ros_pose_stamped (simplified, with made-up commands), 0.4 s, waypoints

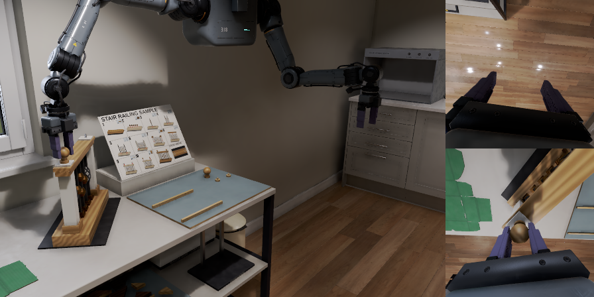R 107 -783 324, 0 0 -100, -31 95 0, 36. L 550 331 326, 0 0 -100, 0 100 0, 94. Camera 1301 -1176 698, -71 64 -30, 67 74 0
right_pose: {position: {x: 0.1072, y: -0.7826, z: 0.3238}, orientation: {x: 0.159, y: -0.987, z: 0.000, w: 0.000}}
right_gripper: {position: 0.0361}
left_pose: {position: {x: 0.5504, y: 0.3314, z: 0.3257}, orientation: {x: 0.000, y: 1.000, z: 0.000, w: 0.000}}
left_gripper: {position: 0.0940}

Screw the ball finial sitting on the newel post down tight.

right_pose: {position: {x: 0.1070, y: -0.7828, z: 0.3238}, orientation: {x: -0.258, y: -0.966, z: 0.000, w: 0.000}}
right_gripper: {position: 0.0261}
left_pose: {position: {x: 0.5504, y: 0.3312, z: 0.3257}, orientation: {x: 0.000, y: 1.000, z: 0.000, w: 0.000}}
